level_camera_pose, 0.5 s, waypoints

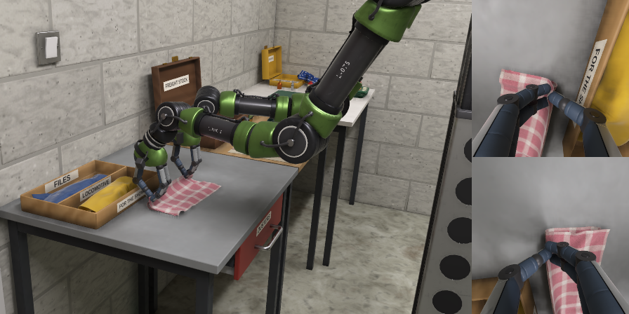R -123 543 1411, 3 100 -1, 92 -3 -38, 0, tips 0 -6 145, 12 0 145, -12 5 147. L -198 543 1227, 3 100 -1, -96 4 28, 0, tips 0 6 142, 12 -8 145, -12 -8 145. Base. Camera 1381, 2 33 94, 100 -5 0
R469636603503600499592497462000t500500500i500500500m500500500 L451636557503600499404504528000t500500500i500500500m500500500 B500500500

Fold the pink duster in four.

R469638603502600499592498462000t500517491i500492496m500485493 L450638557502600499404502528000t500491496i500509496m500509496
